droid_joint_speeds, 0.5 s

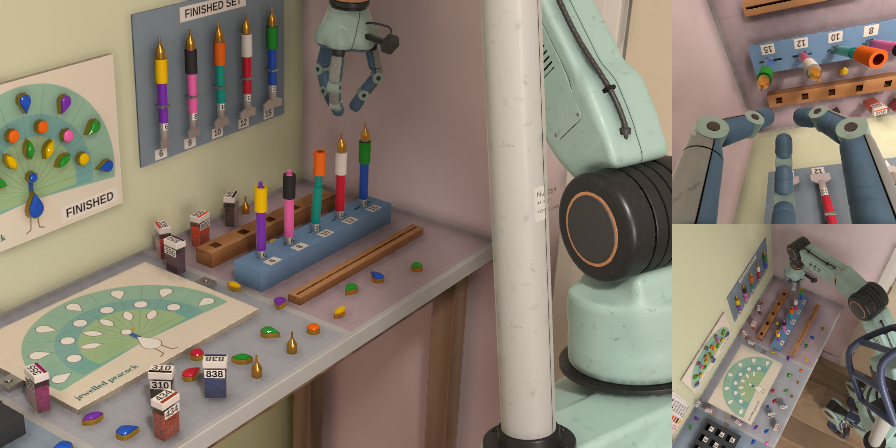R joints 6 28 69 3 70 -75, 575 -54 199, 4 2 -100, 38 93 4, 22, tips 0 -19 146, 17 9 146, -17 9 146. Torso joints 209. Camera -739 886 733, 74 -53 -41, -57 -82 2

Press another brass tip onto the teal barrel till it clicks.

[-0.16, 0.21, -0.15, 0.00, -0.22, 0.80, 0.83, 0.000, 0.000, 0.000, 0.000, 0.000, 0.000, 0.000, 0.000, 0.000, 0.000]
